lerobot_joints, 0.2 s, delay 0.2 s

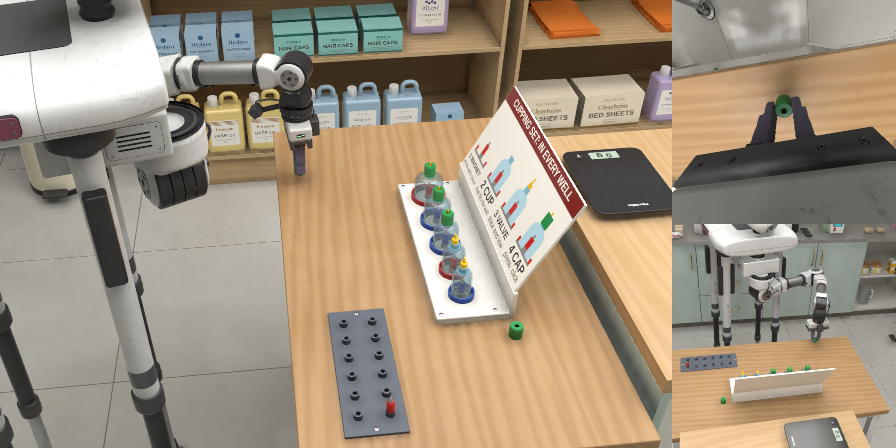R joints -103 90 81 133 84 97 157, 520 206 39, 0 0 -100, 14 99 0, 22. Torso joints 532. Base. Camera 163 -1193 991, 24 76 -61, 95 -31 -2
{"j1.pos": -102.6, "j2.pos": 89.5, "j3.pos": 80.9, "j4.pos": 133.3, "j5.pos": 84.2, "j6.pos": 96.8, "j7.pos": 156.9, "grip.pos": 20, "t1.pos": 532.2, "forward.pos": 0.0, "left.pos": 0.0, "turn_left.pos": 0.0}

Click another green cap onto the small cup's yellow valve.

{"j1.pos": -91.3, "j2.pos": 95.8, "j3.pos": 72.5, "j4.pos": 131.9, "j5.pos": 73.7, "j6.pos": 98.6, "j7.pos": 144.5, "grip.pos": 0, "t1.pos": 532.2, "forward.pos": 0.0, "left.pos": 0.0, "turn_left.pos": 0.0}
